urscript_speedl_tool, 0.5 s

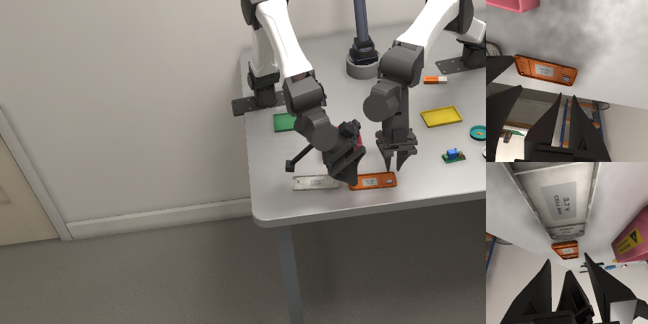R 109 964 959, 68 73 -5, 2 4 100, 60. L 203 948 950, -3 91 -42, 100 3 0, 19. Camera 1798, -10 68 73, 99 15 0

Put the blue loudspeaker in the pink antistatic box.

speedl(in_tool([0.025, -0.004, 0.028, -0.05, 0.03, 0.04]), a=5) # right
rq_move(106) # right
speedl(in_tool([0.011, -0.009, 0.027, -0.02, 0.04, 0.04]), a=5) # left
rq_move(189) # left
